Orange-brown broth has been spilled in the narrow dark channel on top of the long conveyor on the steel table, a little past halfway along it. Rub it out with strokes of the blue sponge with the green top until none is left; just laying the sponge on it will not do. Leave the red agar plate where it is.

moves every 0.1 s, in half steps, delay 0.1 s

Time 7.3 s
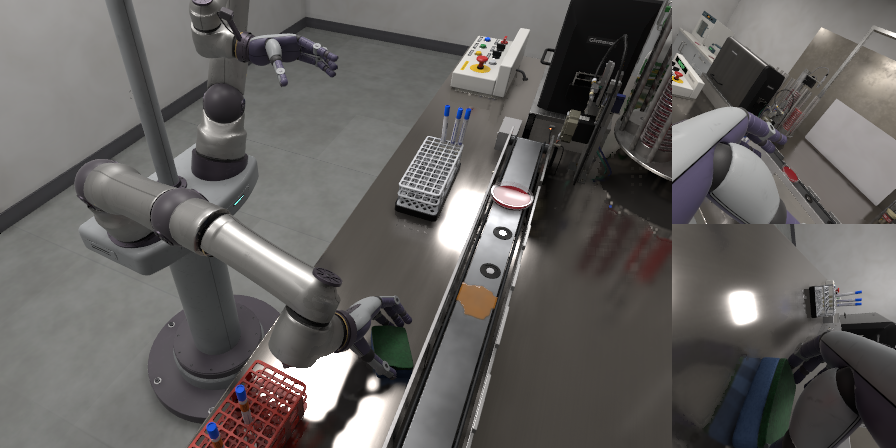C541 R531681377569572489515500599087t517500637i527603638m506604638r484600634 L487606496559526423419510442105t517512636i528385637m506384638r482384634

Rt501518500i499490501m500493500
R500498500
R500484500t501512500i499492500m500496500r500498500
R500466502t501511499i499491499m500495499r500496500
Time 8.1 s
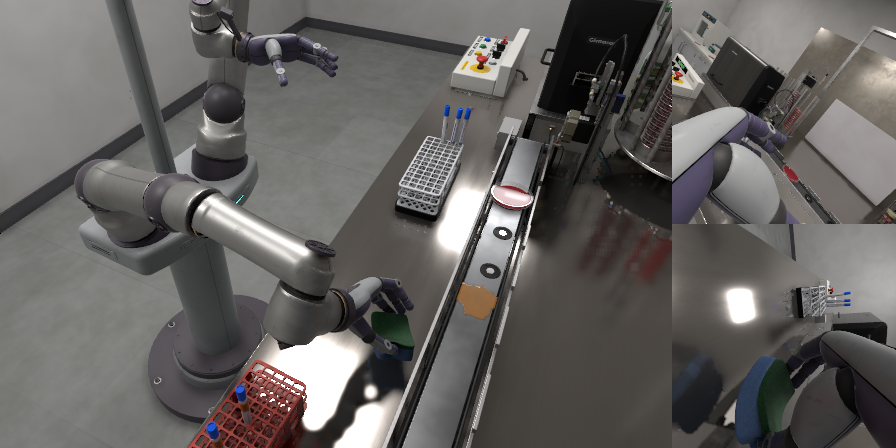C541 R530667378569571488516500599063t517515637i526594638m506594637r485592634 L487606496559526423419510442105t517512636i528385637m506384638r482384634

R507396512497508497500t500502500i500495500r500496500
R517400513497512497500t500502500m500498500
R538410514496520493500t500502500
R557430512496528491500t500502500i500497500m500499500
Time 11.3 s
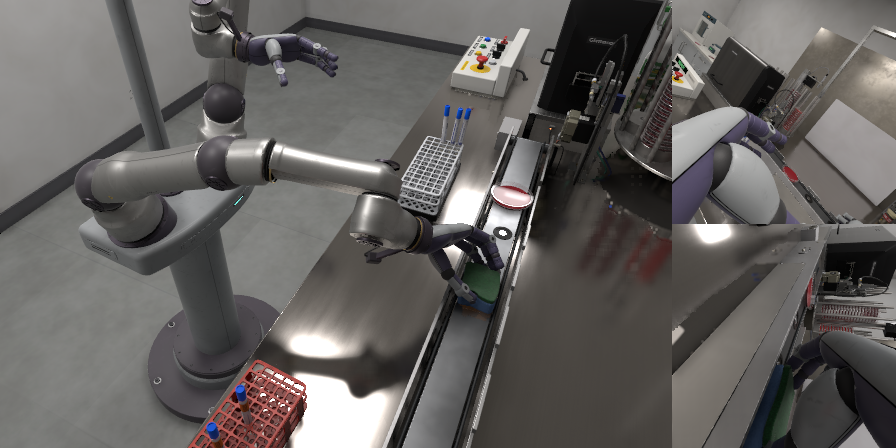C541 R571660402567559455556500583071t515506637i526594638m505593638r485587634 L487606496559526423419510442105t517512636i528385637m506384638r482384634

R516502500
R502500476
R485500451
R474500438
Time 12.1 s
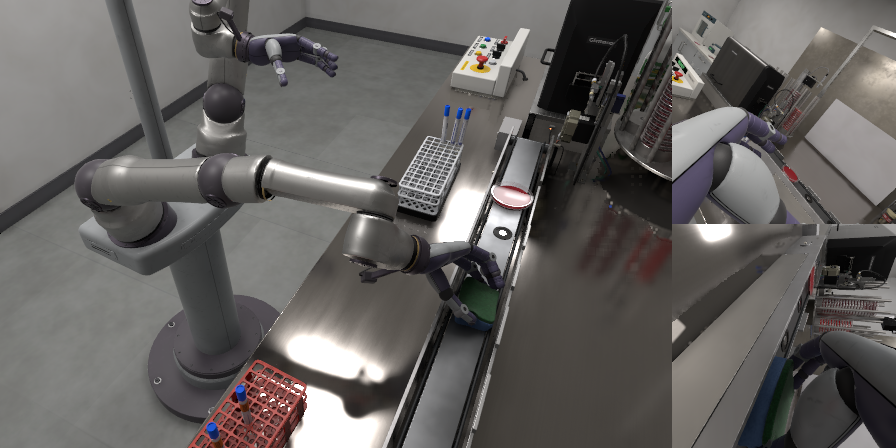C541 R567660387567559455557499582071t516507637i527596638m505594638r485587634 L487606496559526423419510442105t517512636i528385637m506384638r482384634

R485502500
R498502524
R515500547
R526500560
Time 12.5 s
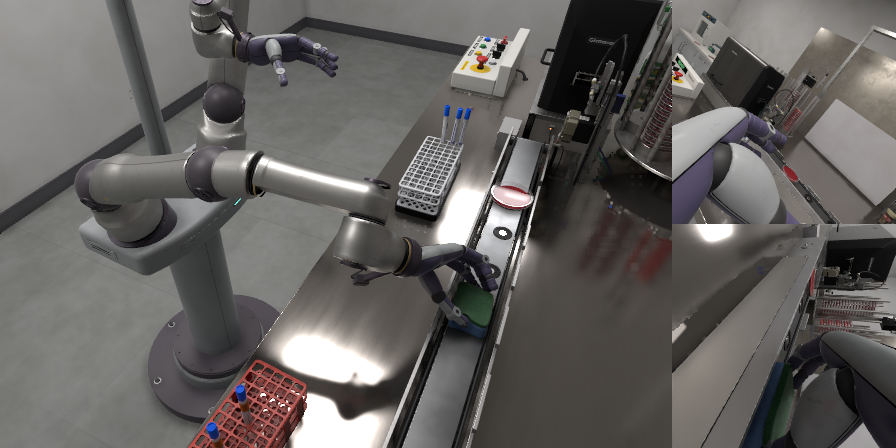C541 R565660388567559454557499582071t515507637i526595638m505594638r485587634 L487606496559526423419510442105t517512636i528385637m506384638r482384634

R534502568
R533502566
R531502551
R523496533
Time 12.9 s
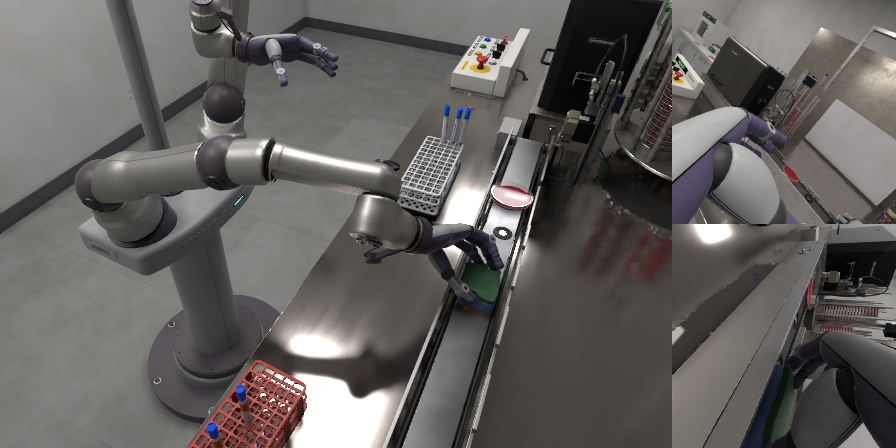C541 R571660402567559455556500583071t515506637i526594638m506594638r485587634 L487606496559526423419510442105t517512636i528385637m506384638r482384634

R509484515500498498500
R497464503500496498500
R483442494500492498500
R469428490502488500500
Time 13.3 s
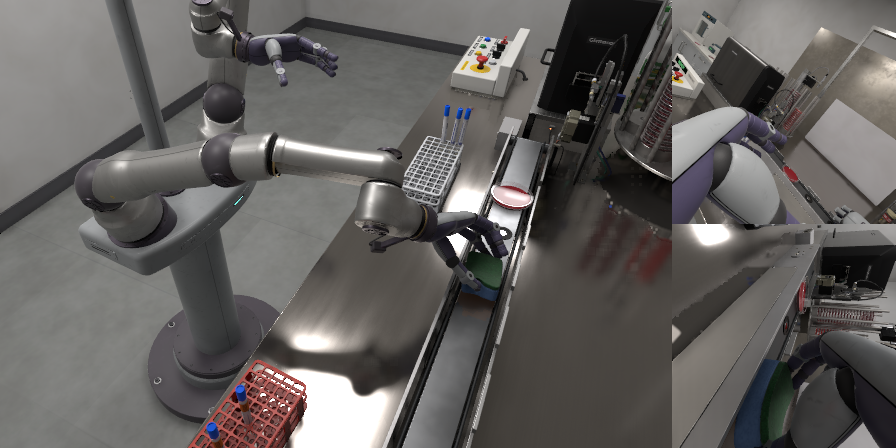C541 R572655404568559456555499584071t516507637i526595638m506593638r485587634 L487606496559526423419510442105t517512636i528385637m506384638r482384634

R447422481503484505500
R430428474502478507500
R414444464504476509500
R407466458503476513500
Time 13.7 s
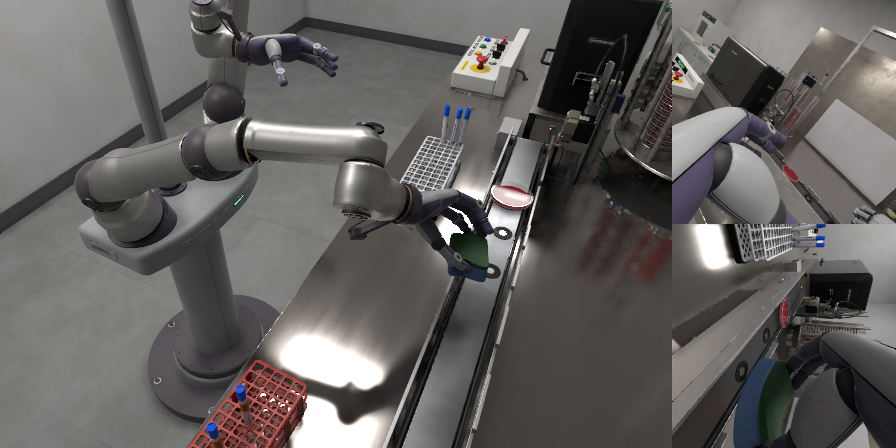C541 R560639400571561466543500590070t516507637i526595638m506593638r485587634 L487606496558526423419510442105t517512636i528385637m506384638r482384634

R404488453503476513500
R408512448503476511500
R417538444504478509500
R431560448504482507500
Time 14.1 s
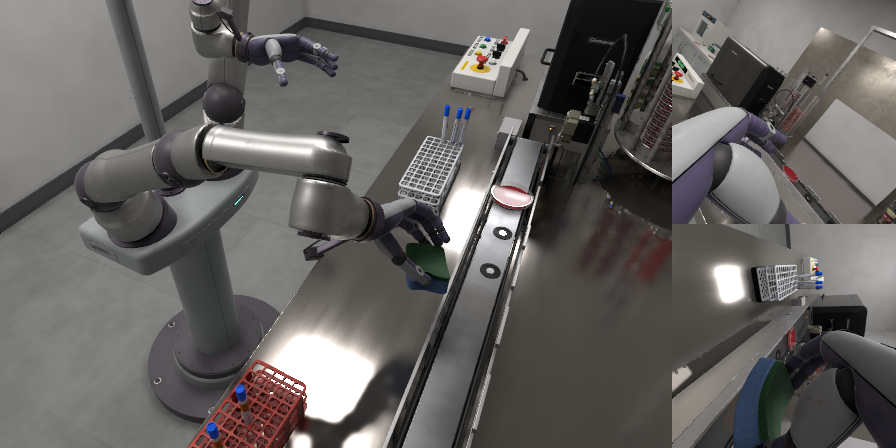C541 R540639390571567480526502596070t516507637i526595638m505593638r485587634 L487606496558526423419510442105t517512636i528385637m505384638r482384634

R450582452502488507500
R468594461503492505500
R483602469503494503500
R491602477503496503500
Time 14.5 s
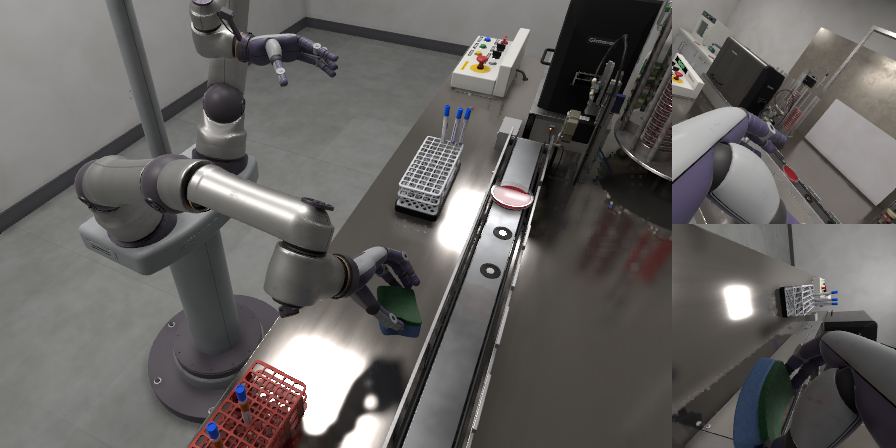C541 R531657380570571487518500598070t516507637i526595638m505593638r485587634 L487606496559526423419510442105t517512636i528385637m505384638r482384634

R498596485
R500582490
R501560496500498502500
R500542498
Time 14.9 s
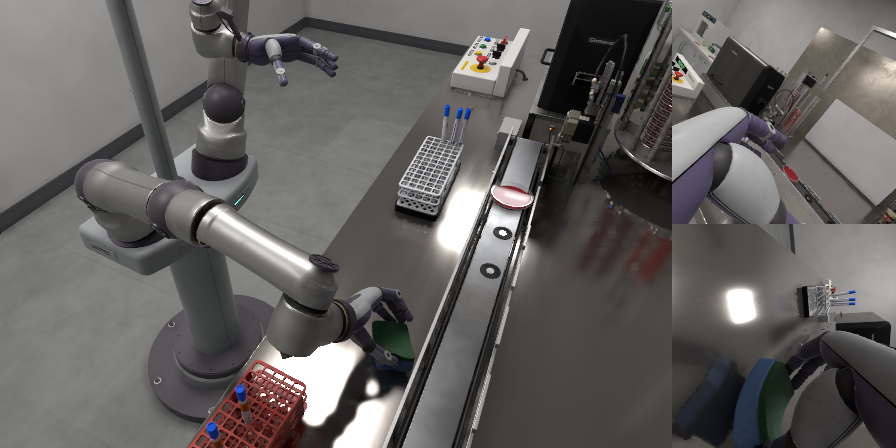C541 R531677377569572489516500599070t516508637i526595638m506593638r485587634 L487606496559526423419510442105t517512636i528385637m506384638r482384634

R500518500
hold
hold
R500502500m500499500
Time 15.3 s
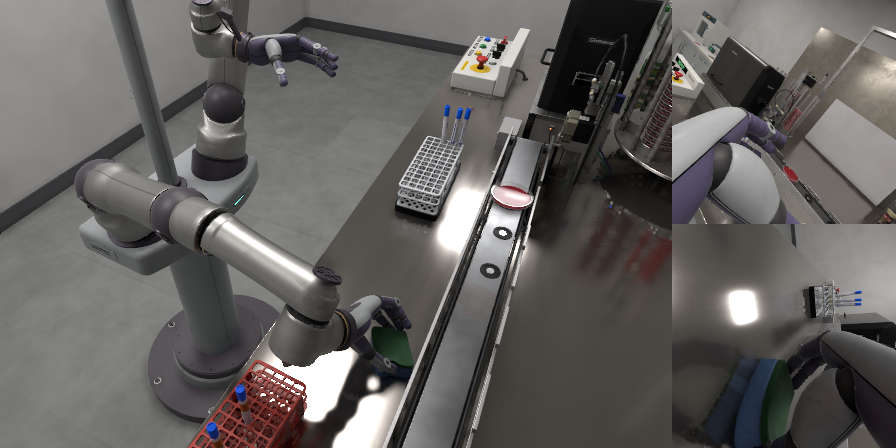C541 R531680377569572489516500599070t516507637i526595638m506593638r485587634 L487606496559526423419510442105t517512636i528385637m506384638r482384634

Rt501500501i500502501m500504500r499506501
Rt501489501i501511502m500513501r499516501
Rt501484500i501513501m500518500r498523500
Rt501487498i501509499m500515499
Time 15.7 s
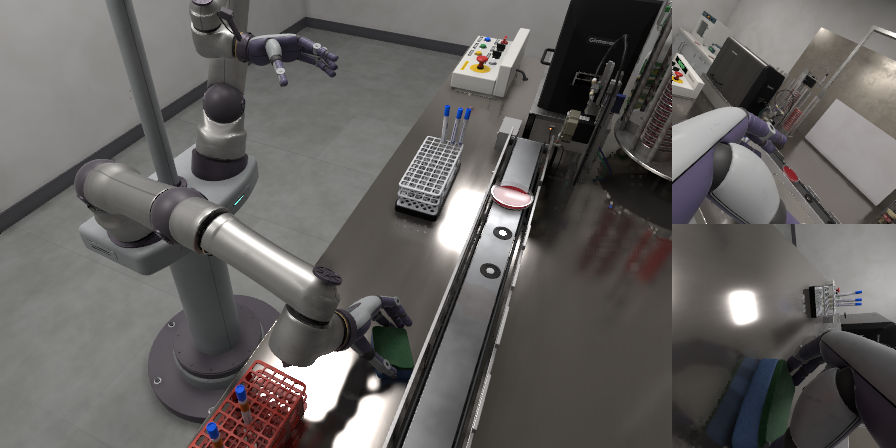C541 R531681377569572489516500599088t516498638i527604640m506603639r484598635 L487606496559526423419510442105t517512636i528385637m505384638r482384634

Rt500491498i501510497m500509499r499512499
R500496500t500498500i501505499m500503500
R494484500
R487468501500502500500m500499500
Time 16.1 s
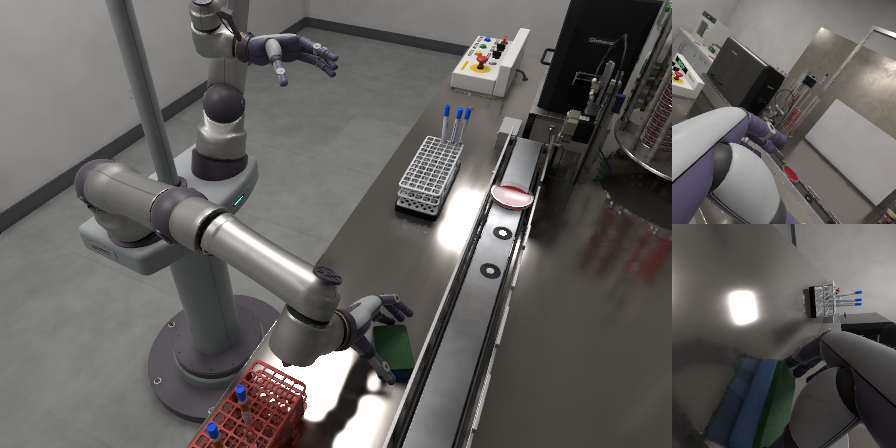C541 R531680377569572489515500599106t517489636i528614638m506615638r483614634 L487606496559526423419510442105t517512636i528385637m505384638r482384634

R478450507
R470434511
R465420518
R459414523
